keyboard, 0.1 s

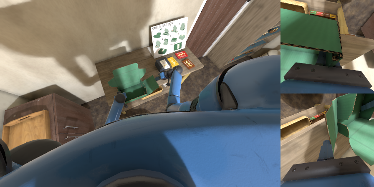R 142 760 465, -64 76 10, -74 -59 -32, 0. L -182 813 323, -18 87 45, -92 0 -38, 14. Base. Head -16 67. Camera 1635, 0 92 39, 100 0 0

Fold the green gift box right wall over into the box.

R> z2 L> x3
